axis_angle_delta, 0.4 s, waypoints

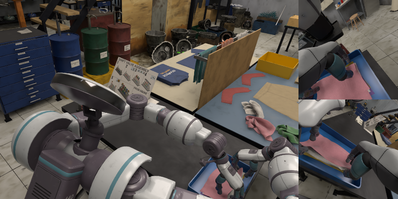R 635 -531 59, 1 0 -100, 18 98 0, 31, tips 22 32 153, 30 83 154, 6 84 154. L 459 -495 56, -1 0 -100, 17 98 -1, 32, tips 22 -32 153, 30 -84 155, 6 -85 155. Base. Camera -274 -463 941, 74 40 -53, 50 -86 5

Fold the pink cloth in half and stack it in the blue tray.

right position: -0.3 -2.0 3.4; gripper: 3.1; thumb: 0.0 -0.1 0.0; index: 0.0 0.0 0.0; middle: 0.0 0.0 0.0
left position: -0.3 -1.9 3.6; gripper: 3.2; thumb: 0.0 0.0 0.0; index: 0.0 -0.1 0.0; middle: 0.0 0.0 0.0
base: 0.0 0.0 0.0
